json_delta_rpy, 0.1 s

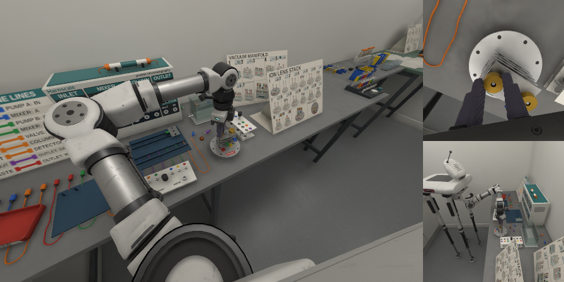R 655 -172 116, 0 0 -100, 81 -58 0, 23. Base. Camera 248 -21 505, 67 -18 -71, -26 -96 0

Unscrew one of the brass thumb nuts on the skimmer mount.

{"arm": {"position": {"x": 0.1, "y": 0.5, "z": 0.0}, "rotation": {"roll": 0.0, "pitch": -0.2, "yaw": 11.2}, "grip": 0.00}}
